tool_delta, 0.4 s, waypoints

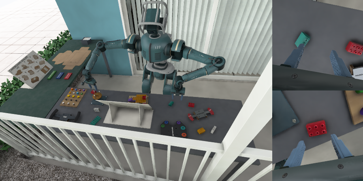R -591 1076 1152, 0 100 0, -90 0 44, 62. L 225 1047 892, -1 100 0, 96 1 -28, 62. Base. Camera 1129, -9 71 70, 99 13 0

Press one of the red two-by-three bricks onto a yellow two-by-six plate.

R500500500500500500500 L507626520499500508500 B500500500
